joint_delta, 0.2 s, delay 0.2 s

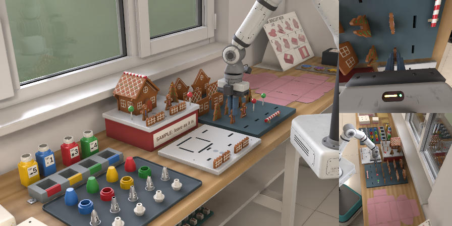R joints -59 28 120 1 32 103, 291 387 65, 0 0 -100, -70 -71 0, 7. Torso joints 459. Base. Camera -1150 702 639, 93 -5 -36, -7 -100 -4

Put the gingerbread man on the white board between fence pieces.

R487459494499547513499 B500500500
